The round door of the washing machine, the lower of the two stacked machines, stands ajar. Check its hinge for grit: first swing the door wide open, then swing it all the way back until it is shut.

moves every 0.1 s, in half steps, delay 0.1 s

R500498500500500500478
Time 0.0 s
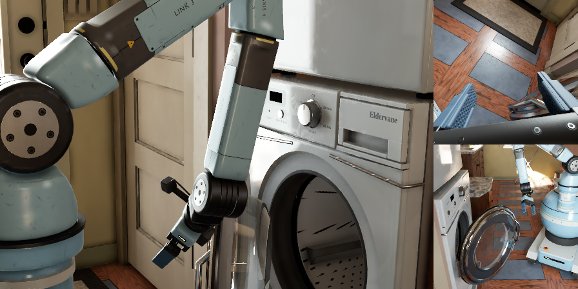C513 R479629578456566561543457579094e519479545

R504492502500504500500
R507482507498508502500
R516466518498518504500
R526452528495528506500
R529444535495534508500
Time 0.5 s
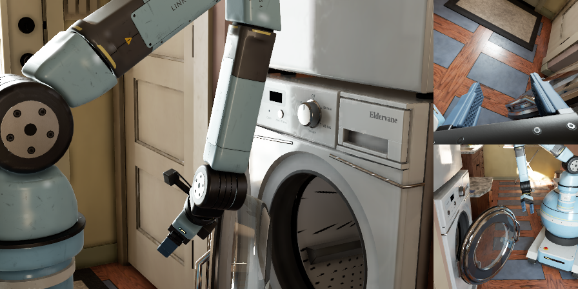C513 R482624580461567563551459575072e517476544

R531440537493536507500
R533442539493538507500
R532442541493538507500
R532446543495538508500e453450484
R532450543495538506500e453454486
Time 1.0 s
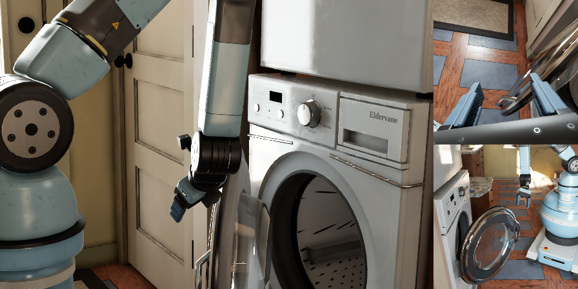C513 R490610591478569569576467556072e505460539

R532454543493538507500
R532456545493538507500
R532460549495536508500
R532464551495536506500
R534470551493538507500
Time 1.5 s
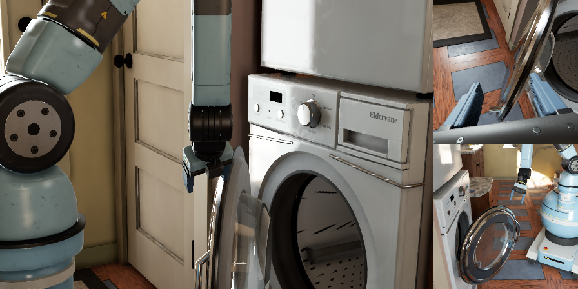C513 R498599603497571570593475529072e493449537

R533474555493538507500
R535480557493538507500
R535484559493538505500e452496540
R535490559493536505500e443502557
R532496563493536505500e436508568
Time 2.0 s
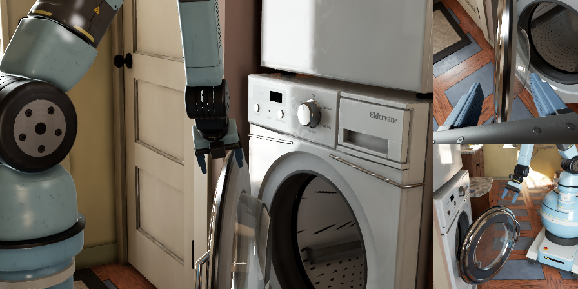C513 R507594618515576563598483497072e482446543

R527500553495530506500e446512561
R519500538498520504500e462512545
R512500519498512502500
hold
hold
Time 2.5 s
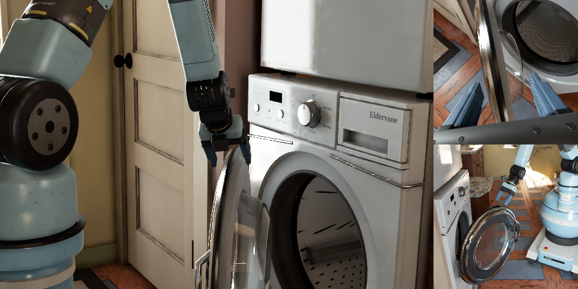C513 R512595628524579557597486478072e470448555

hold
hold
hold
R500496498
R500494498
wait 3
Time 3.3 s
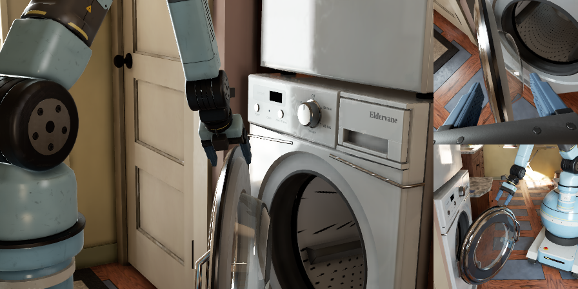C513 R513594628524579557597486478072e470448555

R494500501
R487504507500500500493e485504515
R482516516502500502500e481514532
R484530523502502504480e482526547
R490538525502502504500e485534553
R490538525502502504500e485536551
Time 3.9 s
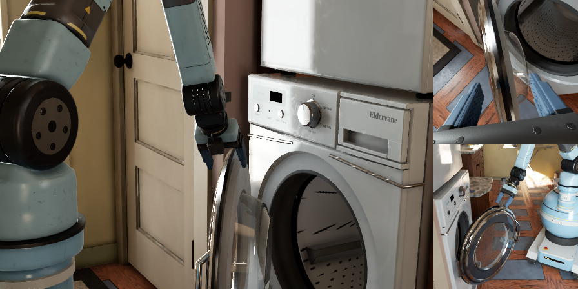C513 R510598631523579557597488478072e467450561

R480524520504502504500e478524540
R465510515503504508500e465510527
R442498515505508514500e454502520
R422500523506512521500e448500519
R407500530508518527500e440500521
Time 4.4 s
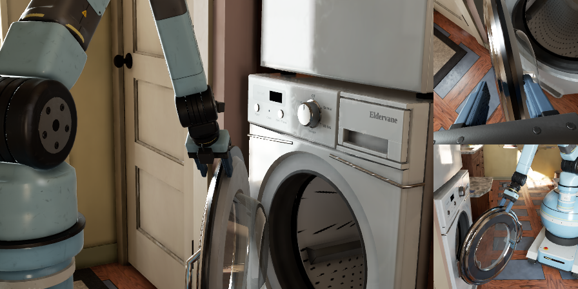C513 R502604636520579558596495474052e460455570

R398500539509520531504e438504521
R395500549507520533500e444506521
R399502553505520533507e452508520
R402500557505520531500e456510518
R404502564503518528504e466512519
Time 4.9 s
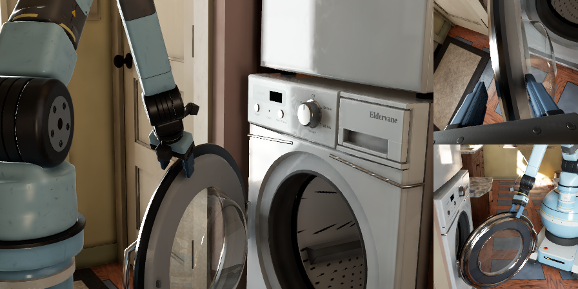C513 R477605647509579561588522458059e445456575

R407502570503518528500e470516521
R413502574501518528504e474520524
R417502579500516526500e482524524
R424500584500516524504e486526527
R430502586500516522500e491532529
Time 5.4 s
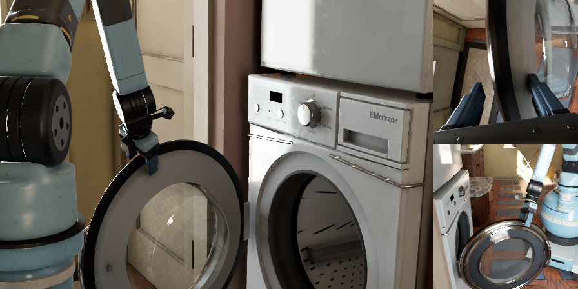C513 R455606664500579561574542446067e437461581

R434502590500516520505e493536532
R441502595500516520500e503542534
R445502597500516518503e509546535
R455506596501516516500e513552537
R464504589501516514500e509552535
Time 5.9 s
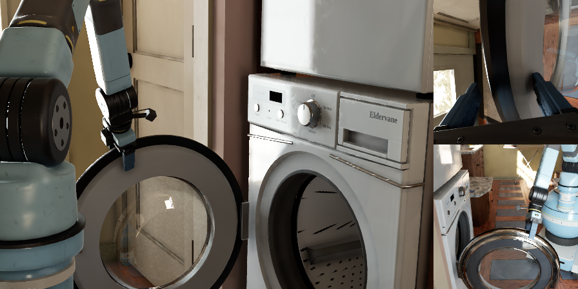C513 R437607690494579561554554436079e437470589

R475502576501514512500e507546531
R482500561503510510500
R490500541503506506500
R494500524502504502500
R497496510
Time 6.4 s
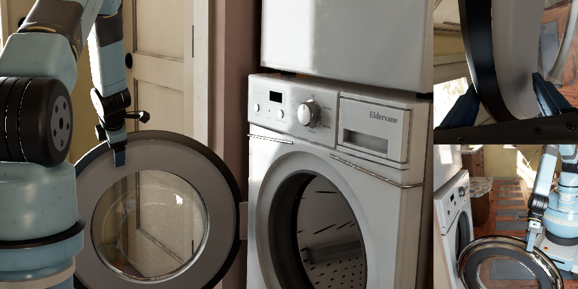C513 R430609709493578563541560431080e439481596

hold
hold
R503496490500498500497
R506496478500498498495
R512494459499496494500
